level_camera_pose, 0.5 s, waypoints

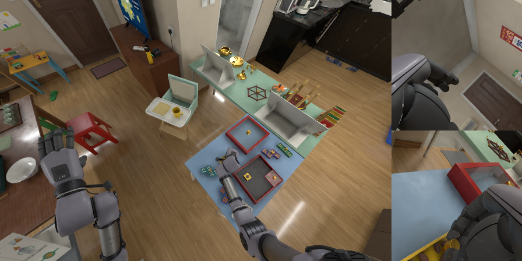R 224 907 283, 0 100 0, 38 -1 92, 7, tips 15 35 124, 21 59 125, 5 55 125, -12 41 58, -27 39 53. L -409 414 169, -51 46 73, 5 86 -51, 96, tips 15 12 123, 26 -105 124, 5 -106 125, -16 -106 122, -40 -102 103. Base. Camera 963, 0 88 48, 100 0 0
R556727321500600500538499592007t500500500i500500500m500500500r500500500l500500500 L398603292449546573505586449096t500500500i500500500m500500500r500500500l500500500 B500500500

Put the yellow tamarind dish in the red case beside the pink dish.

R563715315500600499503501600000t502523491i499487495m500489494r500501498l500501498 L398604292449546572506586449096
